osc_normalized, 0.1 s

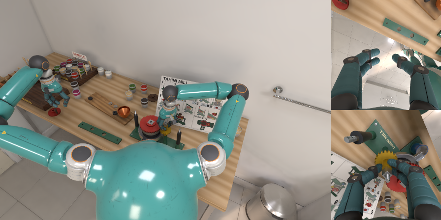R 324 -87 175, 3 5 -100, -37 93 3, 10, tips 0 -15 145, 12 11 146, -12 14 147. L 401 454 269, 1 0 -100, -13 -99 0, 27, tips 0 23 145, 12 -21 147, -12 -21 146. Base. Camera -296 -36 926, 70 -5 -71, -4 -100 3

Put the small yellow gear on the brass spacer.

[0.000, 0.000, 0.000, 0.000, 0.000, 0.000, 1.00, 0.000, 0.000, 0.000, 0.000, 0.000, 0.000, 0.000, 0.000, 0.000, 0.000, 0.000, 0.000, 0.000, 0.000, 0.000, 0.57, 0.000, 0.000, 0.000, 0.000, 0.000, 0.000, 0.000, 0.000, 0.000, 0.000, 0.000, 0.000]
